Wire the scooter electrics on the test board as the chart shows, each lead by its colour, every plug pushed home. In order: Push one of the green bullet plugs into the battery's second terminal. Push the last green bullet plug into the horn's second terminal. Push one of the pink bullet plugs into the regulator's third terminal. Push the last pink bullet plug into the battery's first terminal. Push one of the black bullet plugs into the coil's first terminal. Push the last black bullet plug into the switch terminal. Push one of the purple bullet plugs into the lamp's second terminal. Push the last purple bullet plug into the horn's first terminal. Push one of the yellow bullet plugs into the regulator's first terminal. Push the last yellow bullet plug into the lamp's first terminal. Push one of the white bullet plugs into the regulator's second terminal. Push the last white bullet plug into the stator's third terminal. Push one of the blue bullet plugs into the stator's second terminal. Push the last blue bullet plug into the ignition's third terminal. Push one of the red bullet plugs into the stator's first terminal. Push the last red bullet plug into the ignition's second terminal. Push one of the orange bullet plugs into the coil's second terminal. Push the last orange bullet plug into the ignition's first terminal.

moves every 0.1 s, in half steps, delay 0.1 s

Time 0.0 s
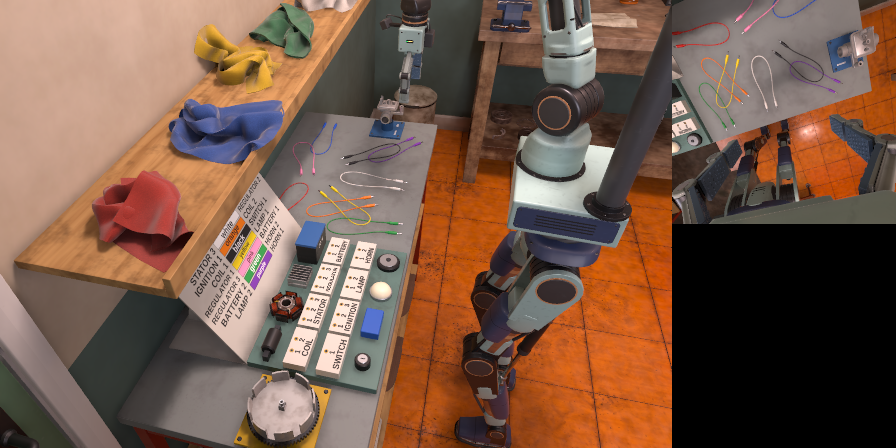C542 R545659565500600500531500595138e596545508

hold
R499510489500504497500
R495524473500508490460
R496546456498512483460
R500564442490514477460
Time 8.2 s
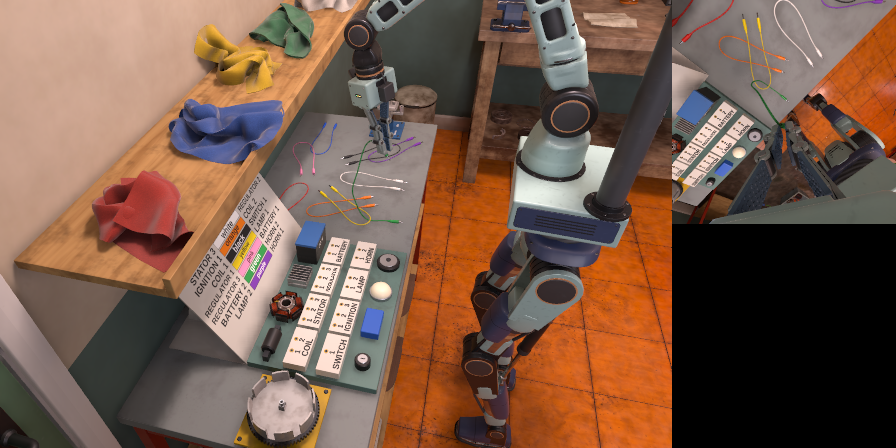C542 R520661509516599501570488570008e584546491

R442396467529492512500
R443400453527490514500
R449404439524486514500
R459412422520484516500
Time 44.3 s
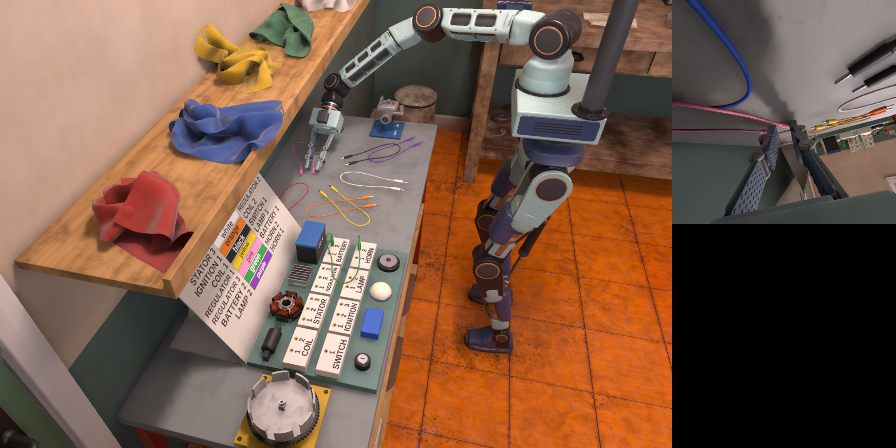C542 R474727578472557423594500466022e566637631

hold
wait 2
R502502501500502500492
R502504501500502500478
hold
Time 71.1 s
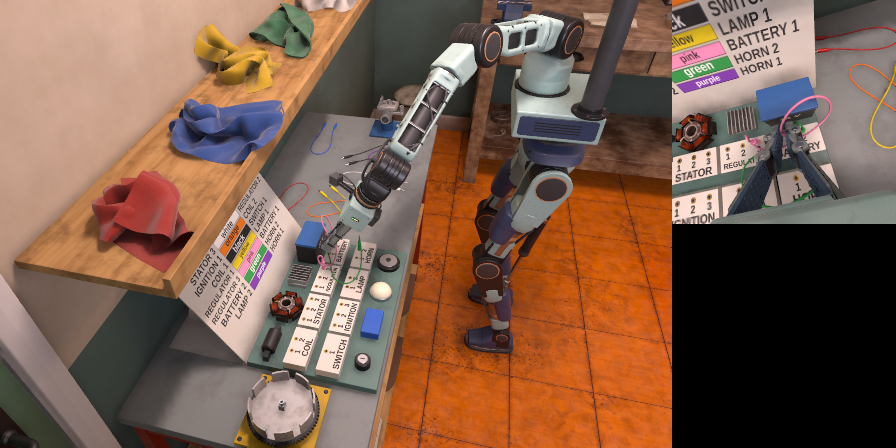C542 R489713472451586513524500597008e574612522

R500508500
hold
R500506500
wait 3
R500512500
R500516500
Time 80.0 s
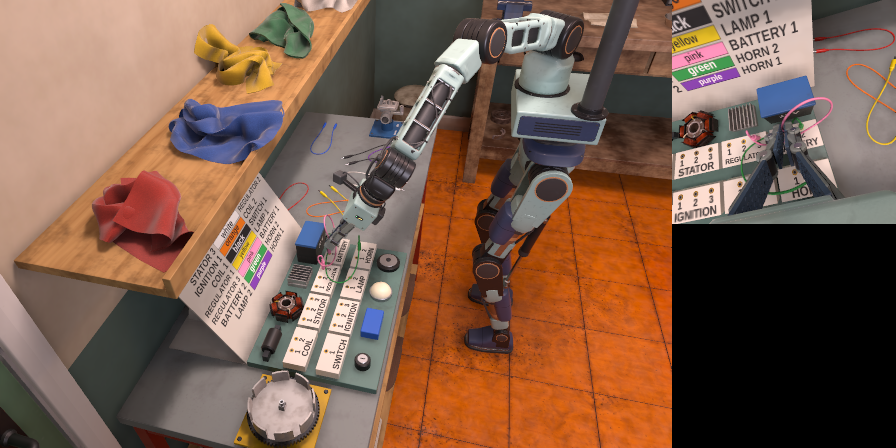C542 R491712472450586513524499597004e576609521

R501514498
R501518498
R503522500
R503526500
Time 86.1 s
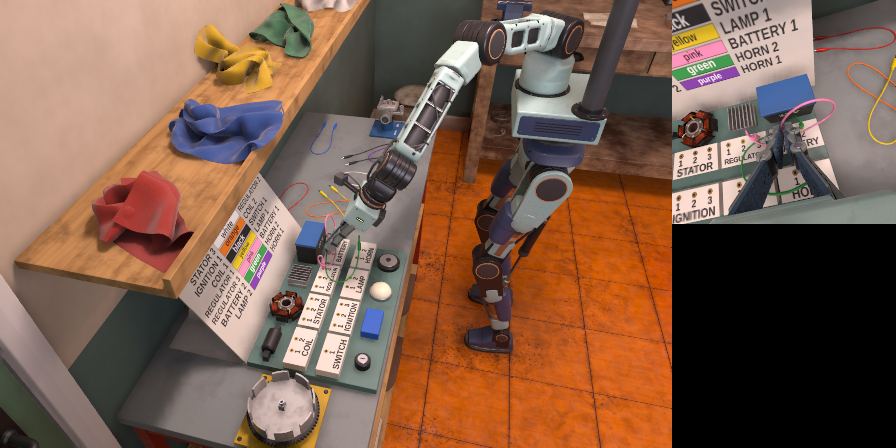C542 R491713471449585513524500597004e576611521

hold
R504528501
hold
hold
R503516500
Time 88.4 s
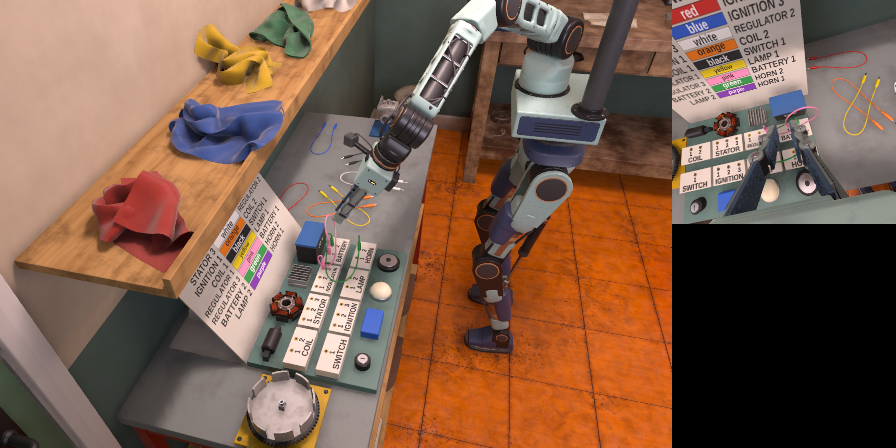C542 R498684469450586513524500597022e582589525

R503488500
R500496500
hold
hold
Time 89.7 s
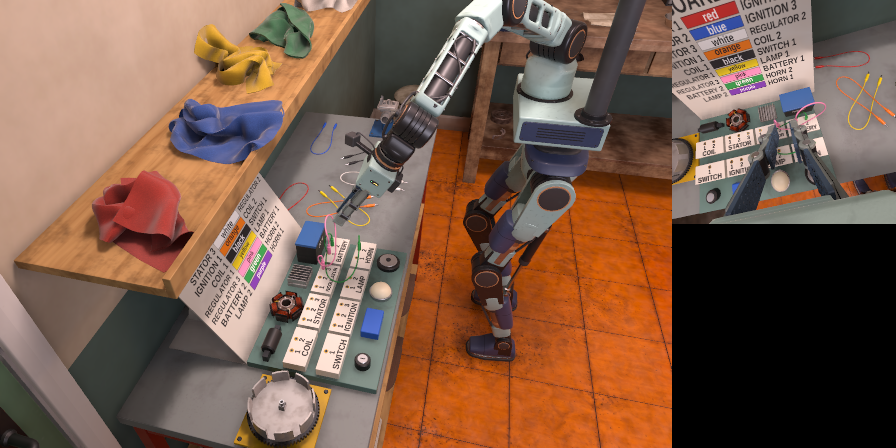C542 R499681460450586513524499597022e582588516

B494526500
B494529500
B493531500
B493533500
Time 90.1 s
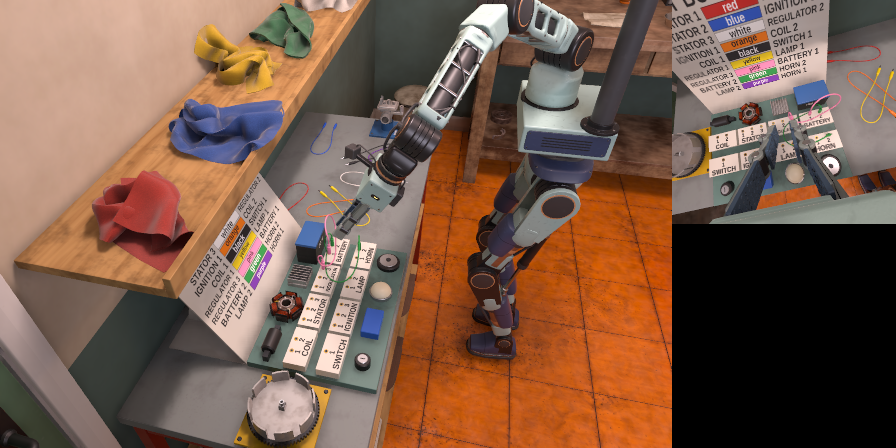C542 R498681447450586513524499597022e582588503

B492534500
B492536500
B491537500
B491538500
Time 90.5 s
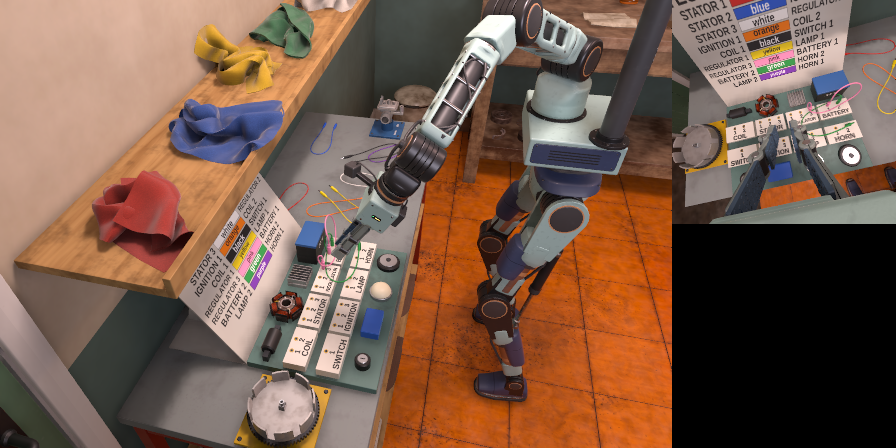C542 R498681431450586513524499597022e582588488

B491538500
B491539500
B491540500
B491540500
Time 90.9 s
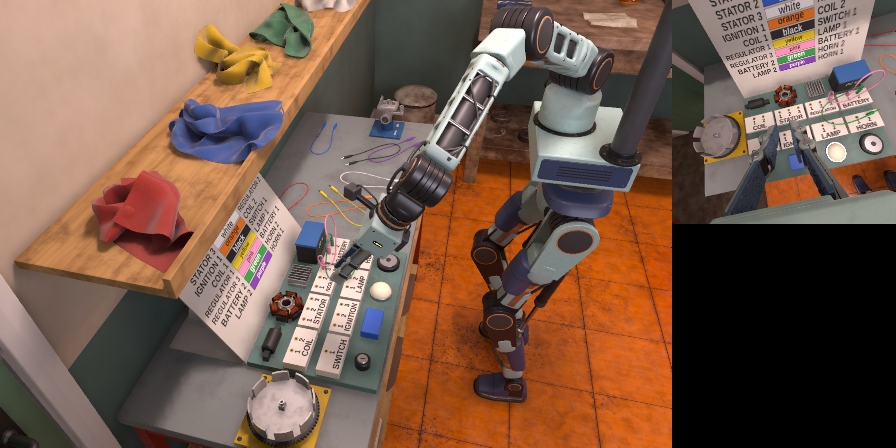C542 R498681414450586513524499597022e581588470

B492539500
B492537500
B492536500
B492535500
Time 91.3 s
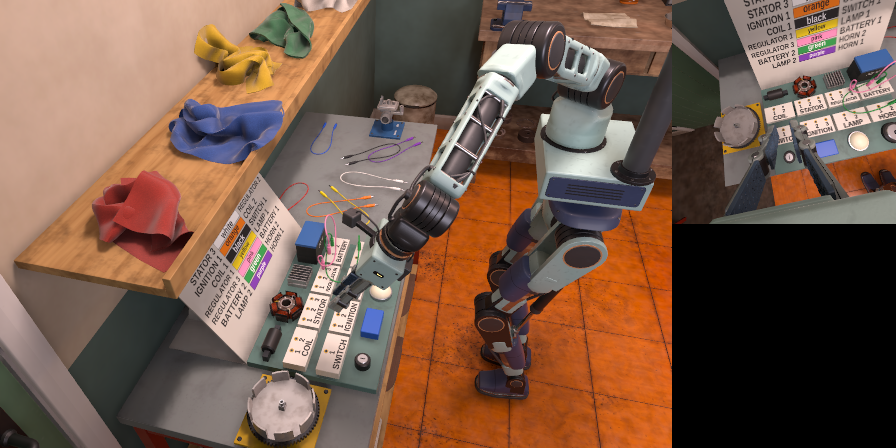C542 R497681397450586513524499597022e581589453

B492534500
B492532500
B493530500
B494528500
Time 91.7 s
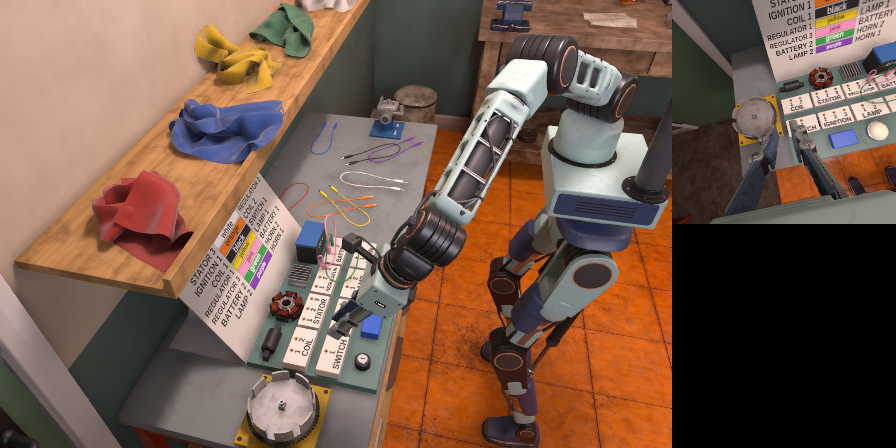C542 R497681383450586513524499597022e581589439

B494526500
B495523500
B496520500
B496516500
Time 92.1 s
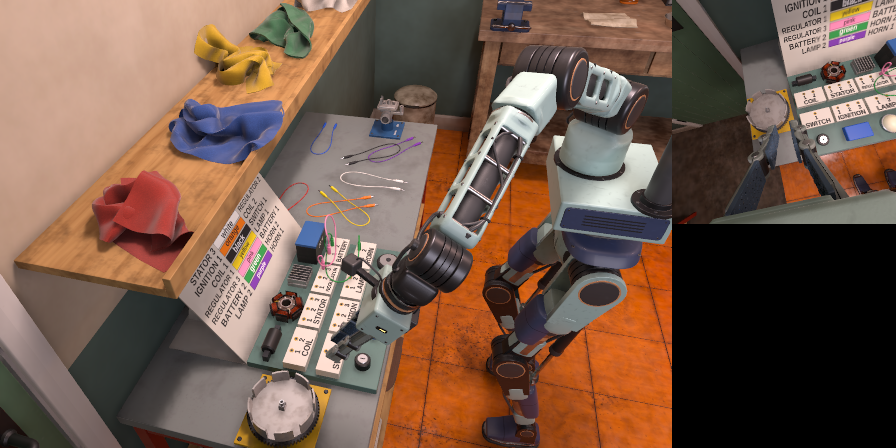C542 R496681372450586513524499597022e580589428

B497513499
B498510500
B498508500
hold
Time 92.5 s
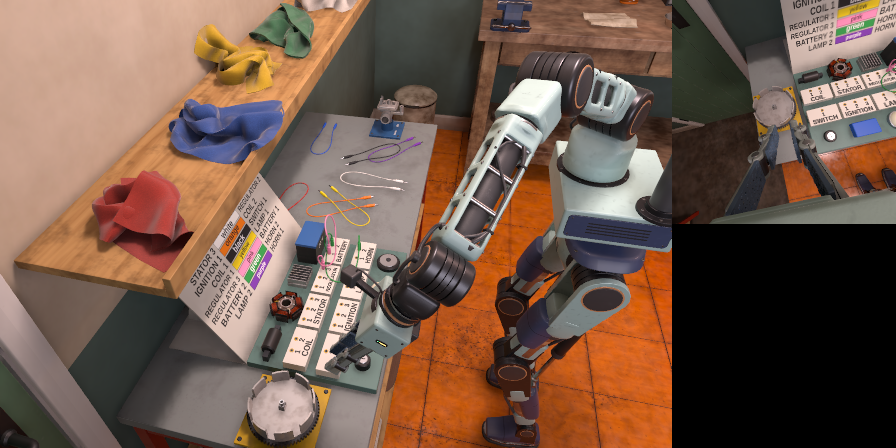C542 R496681367450586513524499597022e580589424

hold
hold
hold
hold
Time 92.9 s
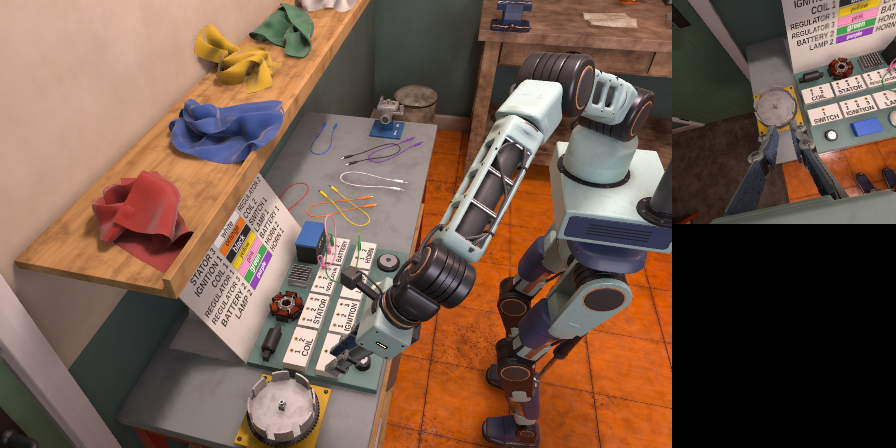C542 R496681367450586513524499597022e580589424

R510494520500510497500
R520488546499520494509
R528482568496530492500
R534478583495538491517
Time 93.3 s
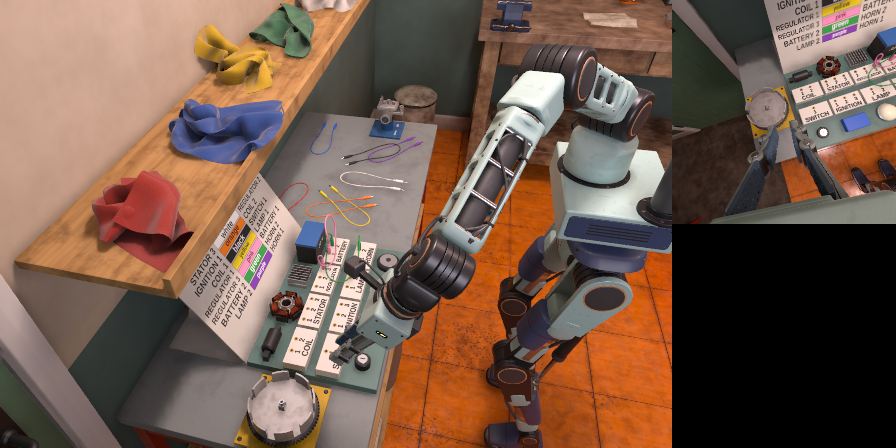C542 R500679376455588518537499593030e581583427

R540476598494544488500
R546474607491548485500
R546474613490550484500
R546474613488548486500
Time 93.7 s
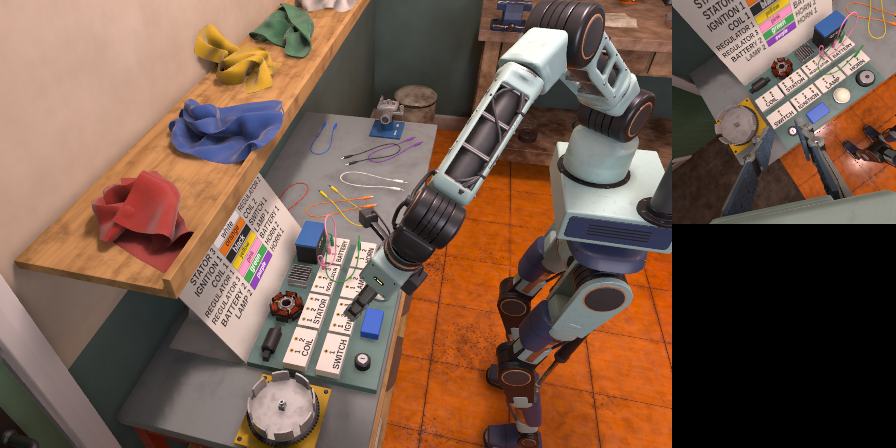C542 R509674398471592525566501575040e584570438

R545476614486548486500
R544478613483548486500e517450579
R541480616483550486500
R541482616480548487500
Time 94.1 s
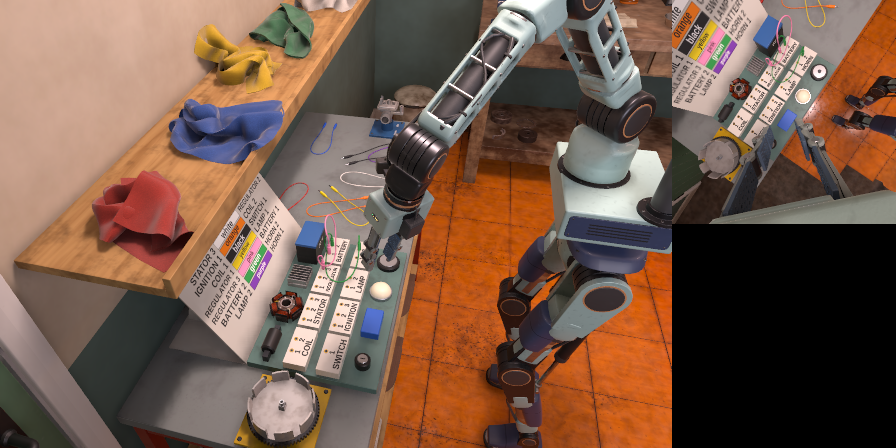C542 R518669423487597520588502548040e589559455

R539484615476546491500
R537486615475546493500
R532488614472544493500
R528492616470544497500
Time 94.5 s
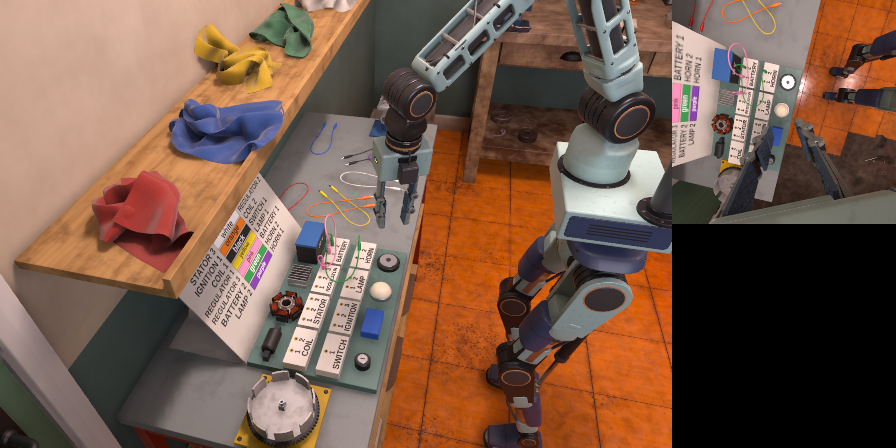C542 R526666448497600503599503515040e598550471

R525498617469542501500
R521502618468540502500
R513508617468538505500
R508514616468538508500
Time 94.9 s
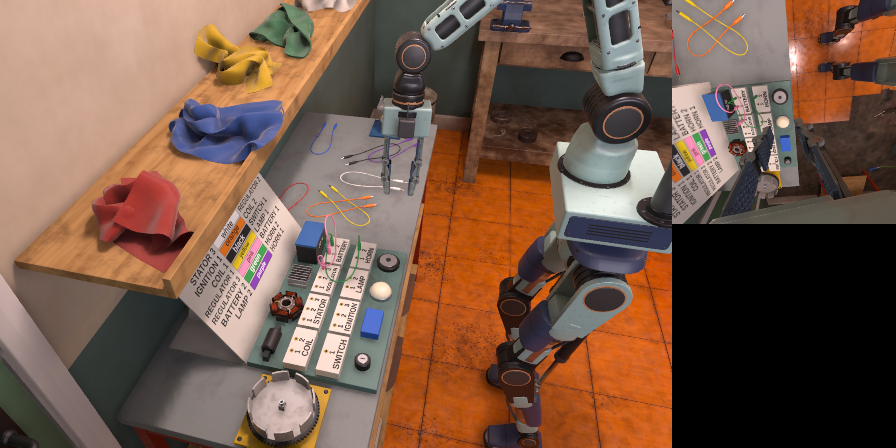C542 R530666474492598480599505483040e606546484

R503520616467538512500
R498524616467538512500
R493528616470536515500
R488532615473536515500e488530590
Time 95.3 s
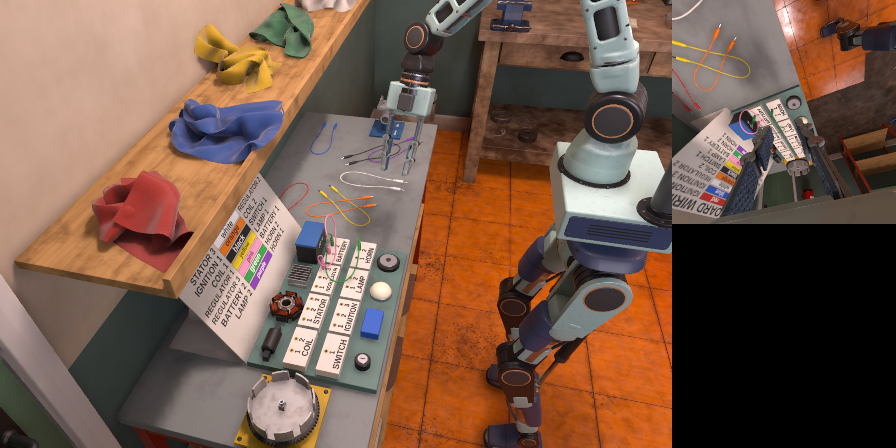C542 R529671499474589462589506455040e605549499

R487536614476536514500
R484538614478536516500
R485538613482538516500
R484540614485538516500
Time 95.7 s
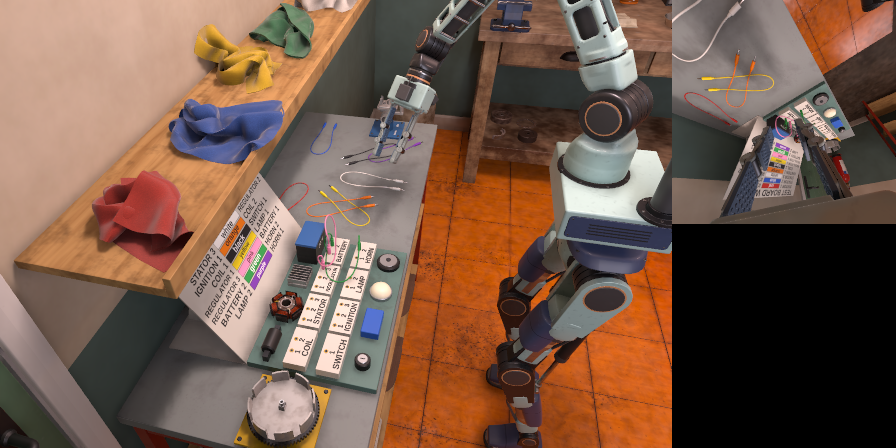C542 R526679524454577457573505432040e603558520

R481542612486538514500
R479544611486538514500
R479546611489536514500
R478548612492536514500
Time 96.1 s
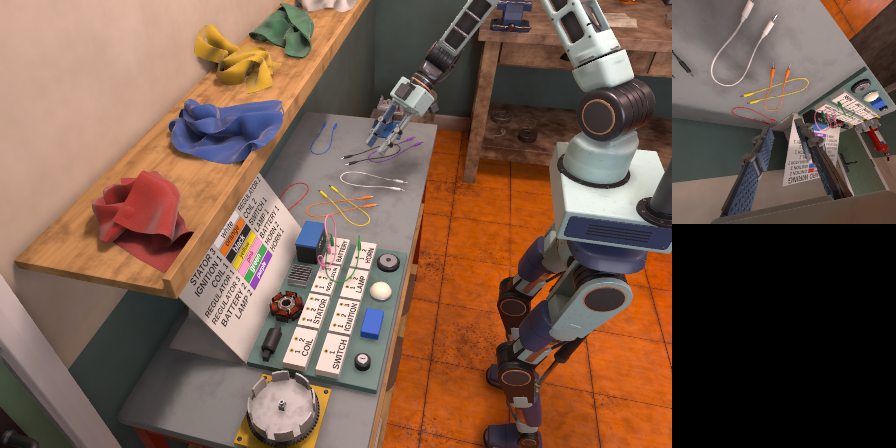C542 R522689549435567464551503414040e604571537

R475550610492538514500
R474552607493538515500
R476554605495536513500
R474558604496536512500
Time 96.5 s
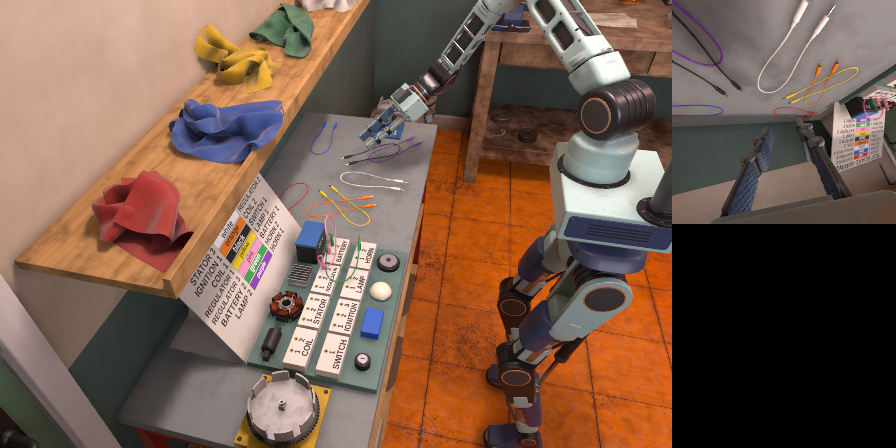C542 R517700573421558479526501404040e606587551

R471564599497534513500
R470570591499532512500
R473566570499526507500
R476556547501518506500
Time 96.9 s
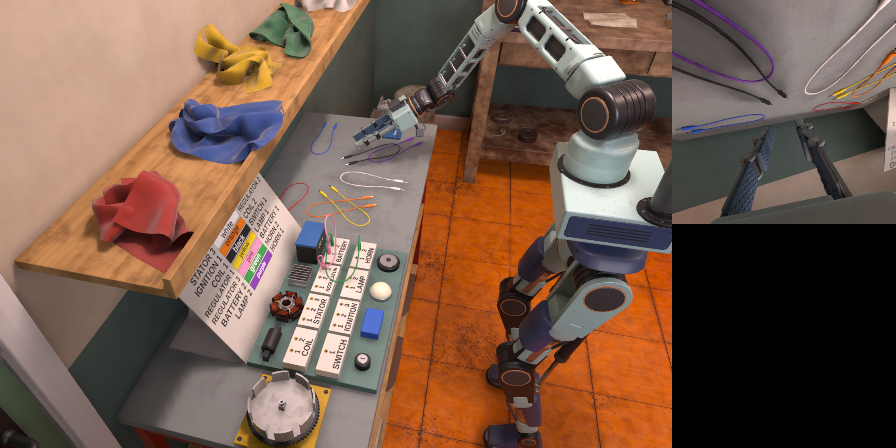C542 R511715592414552496505500400040e606606559

R480542525500510503500
R487532510502506501500
R492516501
hold
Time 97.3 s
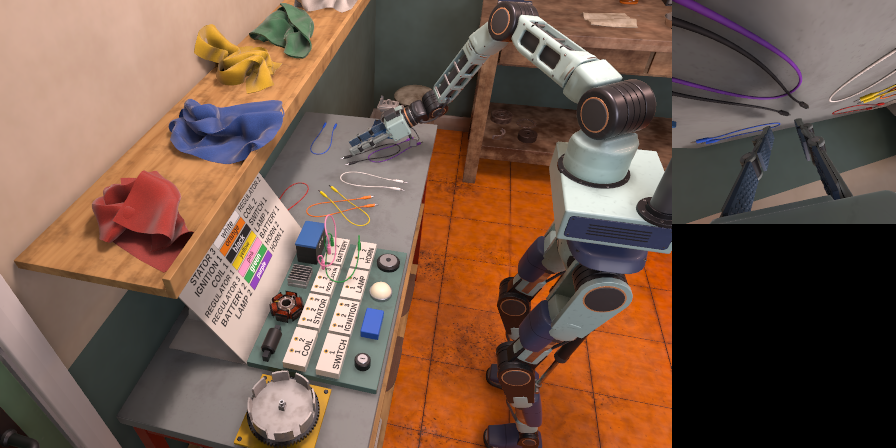C542 R509722596413550501499500400040e605615561

hold
hold
hold
R498500499
R498502499500500500483
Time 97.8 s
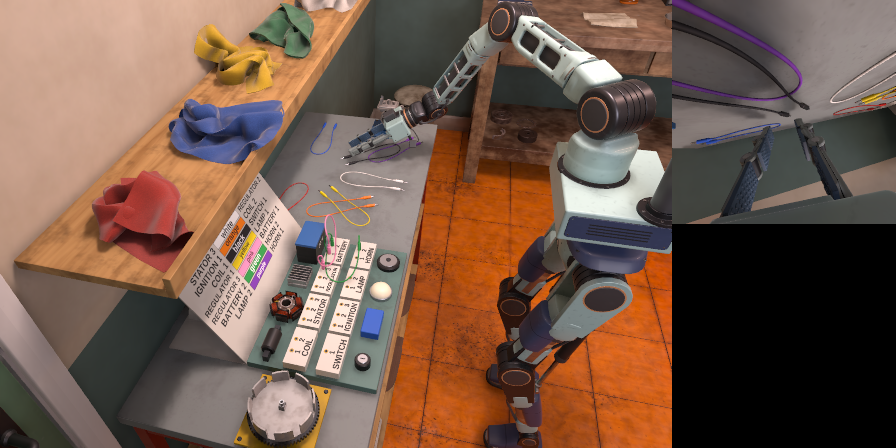C542 R508722596413550501499500400040e605614561

R498504499
R497506498
R497508498500498500500
R497510498
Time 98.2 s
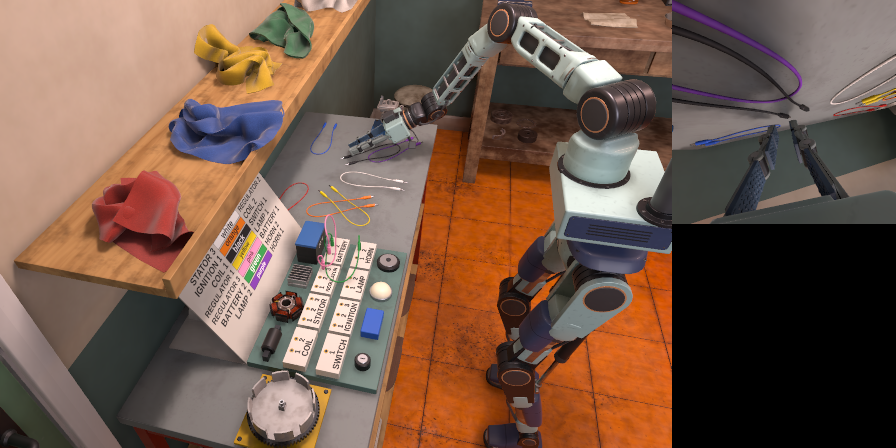C542 R508723595413550500500500400023e605616561

R497510498
R496508499500498500500
R496508499
R496510499
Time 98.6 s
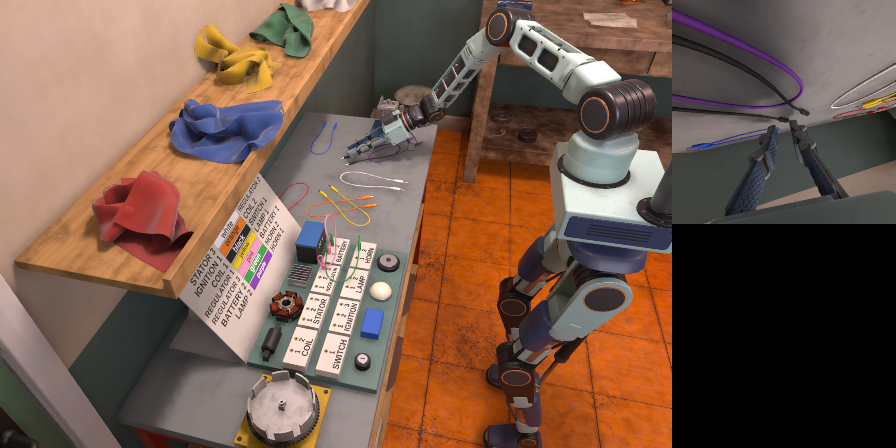C542 R507725595413550499501500400023e604618561

R494508498
R493508499
R493508499
R494510498
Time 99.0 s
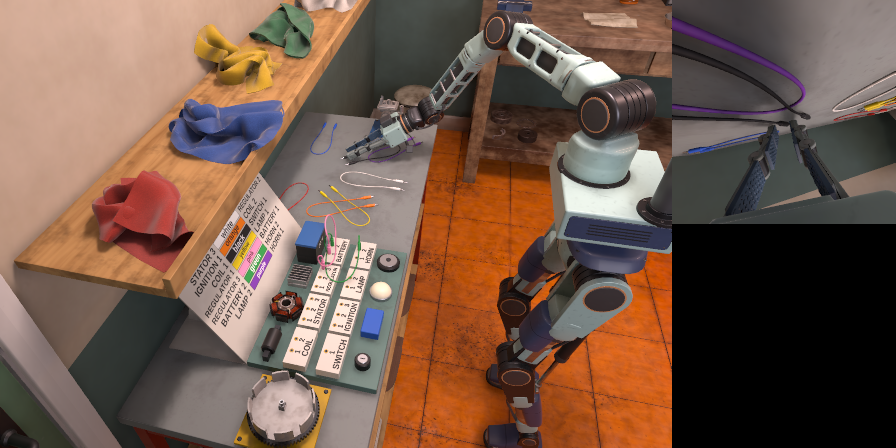C542 R506727595413550499501500400023e603620561

R494508498
R500500500
hold
hold
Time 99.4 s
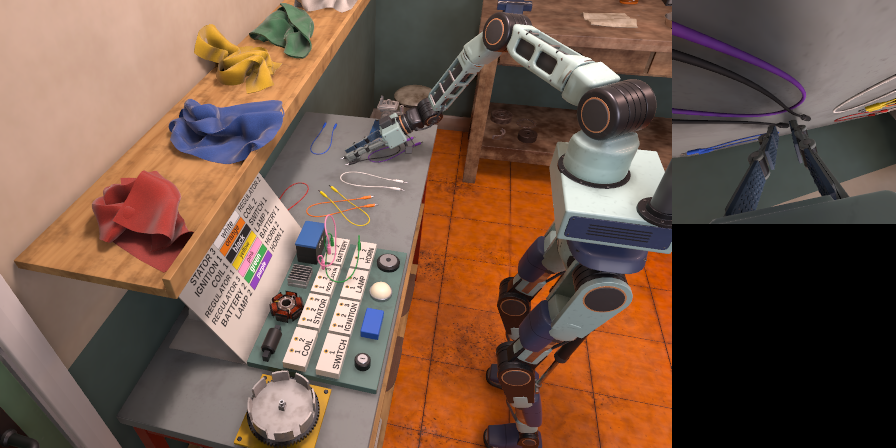C542 R505727595413550499501500400023e603620561

hold
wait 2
R502502501500500500491
R502504501500500500477
hold
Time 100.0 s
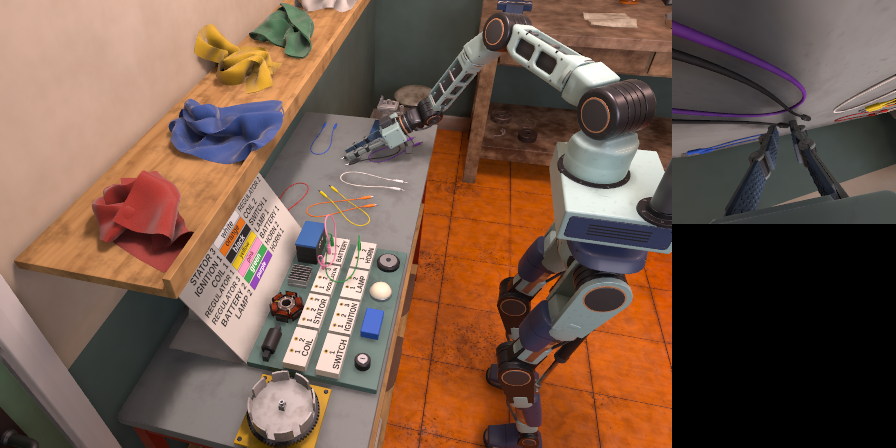C542 R505727595413550499501500400013e603620561

hold
hold
hold
hold
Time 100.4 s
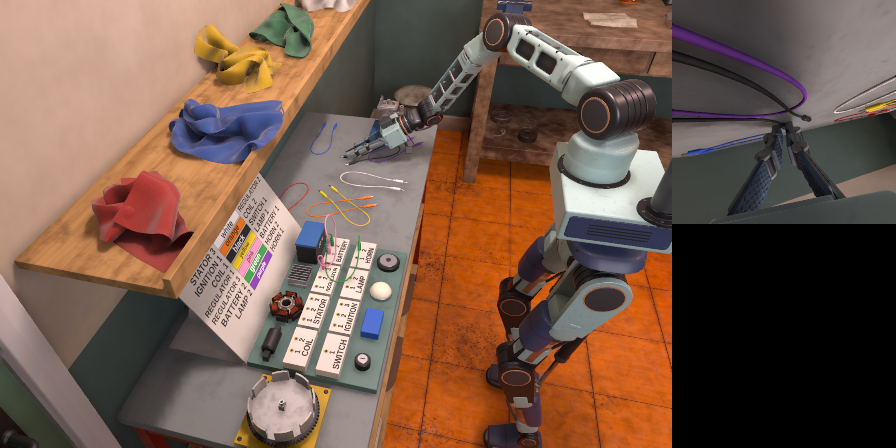C542 R505727595413550499501500400008e603621561

R505480497500498497500
R512454491501494493500
R517426485503486487500
R523410477503478480500
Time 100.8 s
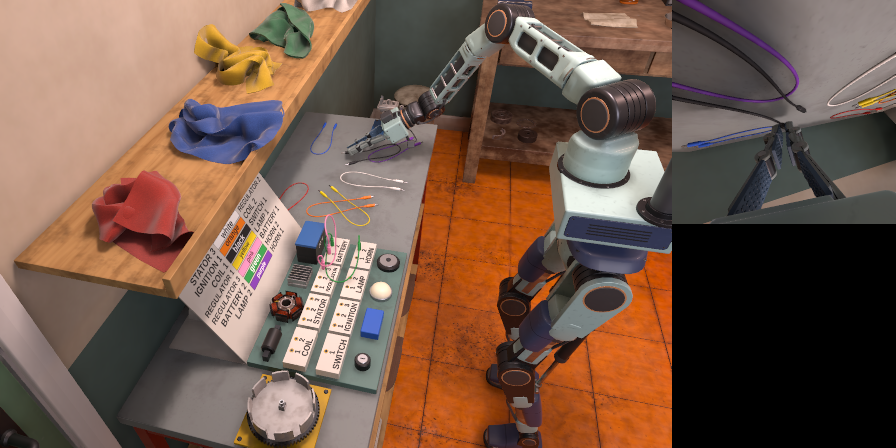C542 R508719593416554496506501400008e603610559

R526396470505470474500
R528388464508464471500
R531382461511460470500
R531382461512458469500
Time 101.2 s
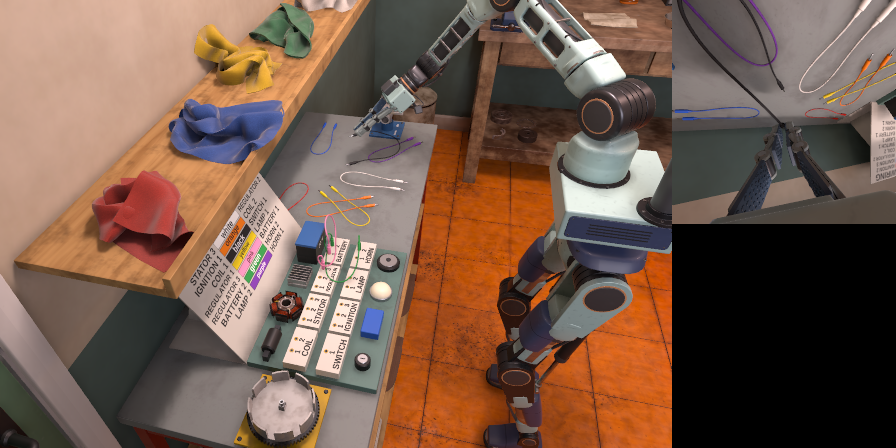C542 R514695586431570482530505405008e598586546

R530382462513456470500
R527382463514456473500
R524382463514456476500
R524380463514456478500
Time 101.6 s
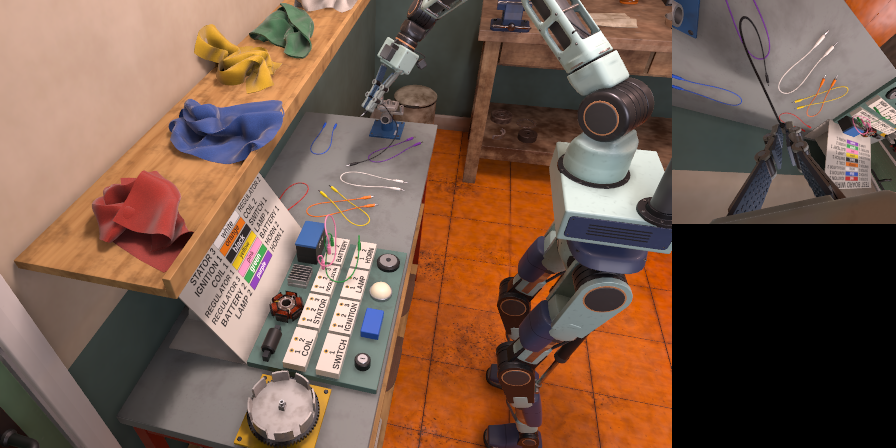C542 R520669578454584473559506419008e595571531

R520380465513456480500
R520376465512454481500
R516378460509454482500
R514382453508456483500
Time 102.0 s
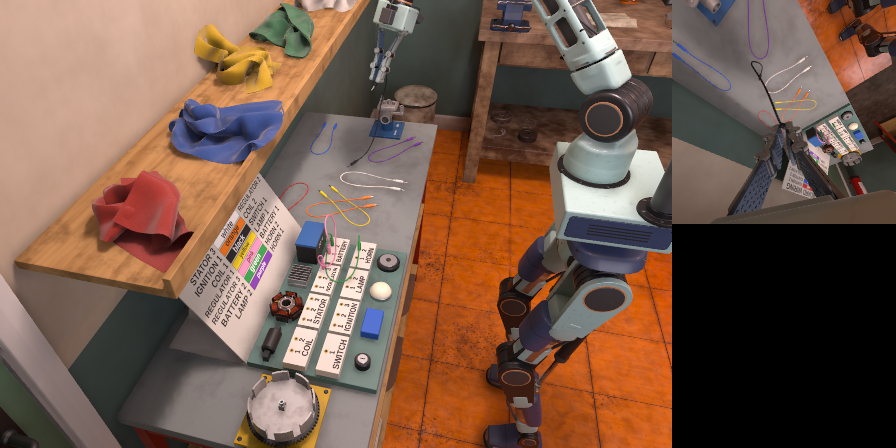C542 R524644570475592470582504443008e595565523

R511392437508454483500
R509404421508454486500
R508420402510454487500
R510432391511454489500
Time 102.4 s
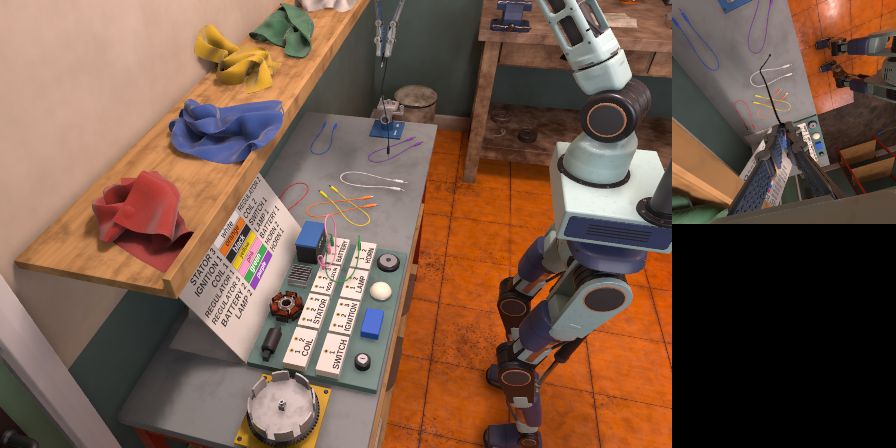C542 R527623554494596472596498473008e595559513

R507450384512456491500
R505464380512458494500
R506474375514460495500
R506480375514462495500
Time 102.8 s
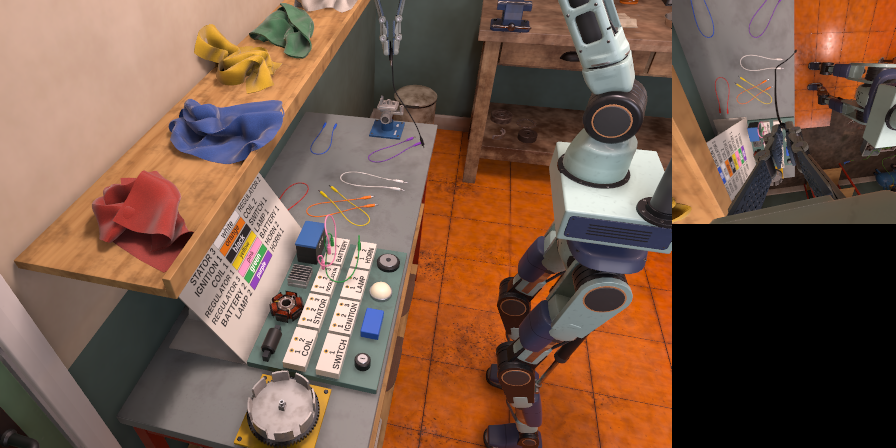C542 R528614529505598482600495504008e601550497

R506486375512464497500
R506492375513466500500
R505498374513466503500
R505500374512466504500
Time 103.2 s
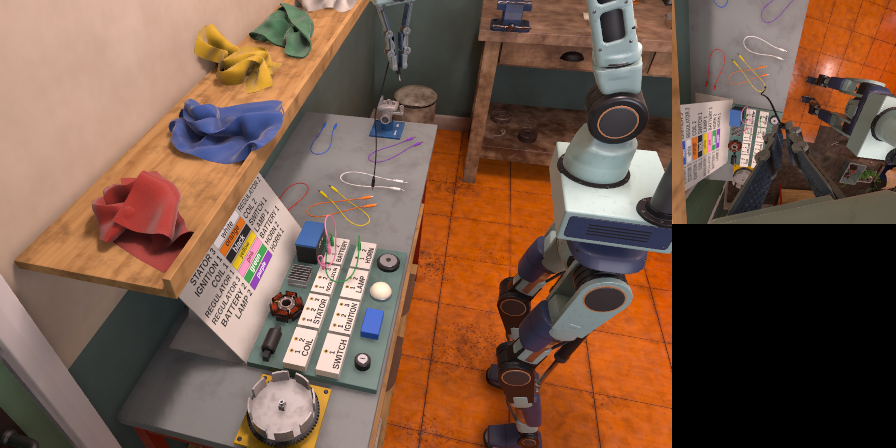C542 R530613501509600495595493529008e610545485

R504502376511468506500
R504506376511468506500
R505508377511468506500
R505510374509468507500
